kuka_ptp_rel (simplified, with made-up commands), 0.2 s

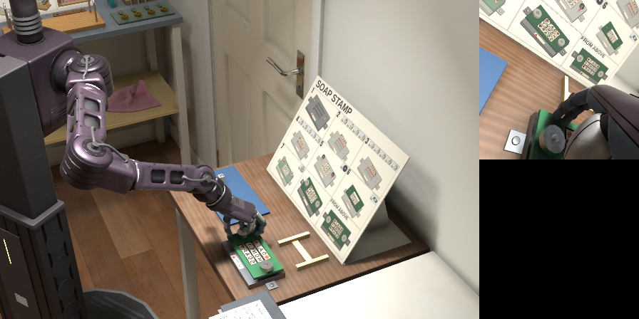R joints 93 144 -121 115 44 -34 48, 103 -560 44, 1 -1 -100, 61 -79 1, 52, tips 11 7 104, 20 71 105, 6 71 105, -9 36 50, -19 34 46. Torso joints 716. Base. Camera -953 -1270 1140, 68 46 -57, 55 -84 -3

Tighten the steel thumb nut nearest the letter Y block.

PTP_REL {A1 0.06, A2 -0.01, A3 -0.01, A4 -0.06, A5 0.04, A6 -0.01, A7 -0.08}
GRIP(50.7)
SET_thumb({thumb_x -0.1, thumb_y 0.9, thumb_z 0.1})
SET_ring({ring_x 1.1, ring_y -2.3, ring_z 3.1})
SET_little({little_x 0.8, little_y -0.8, little_z 2.0})
